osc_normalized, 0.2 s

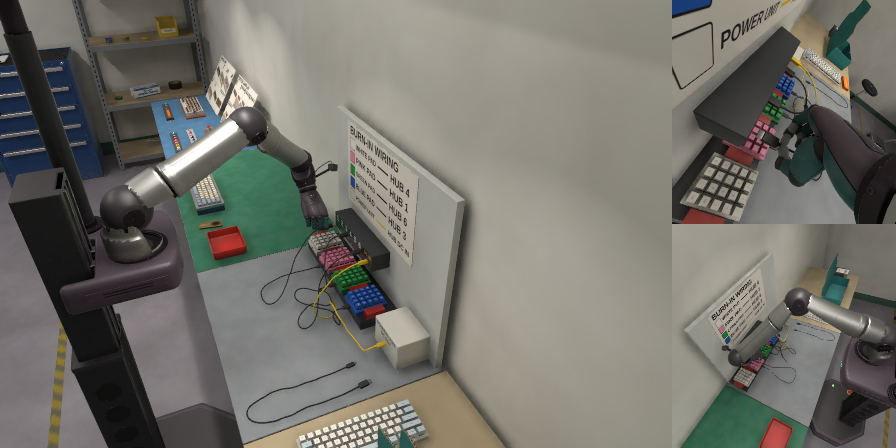R 603 174 964, 9 6 -99, -3 -100 -6, 0, tips 17 37 107, 19 51 109, 7 45 62, -11 43 55, -22 43 50. Base. Camera 150 -1076 1838, 31 78 -54, 92 -38 -2

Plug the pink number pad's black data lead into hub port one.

[0.027, 0.003, 0.002, 0.000, 0.000, 0.000, 1.00, 0.000, 0.000, 0.000, 0.000, 0.000, 0.000, 0.000, 0.000, 0.000, 0.000, 0.000, 0.000, 0.000, 0.000, 0.000, 0.000, 0.000, 0.000]
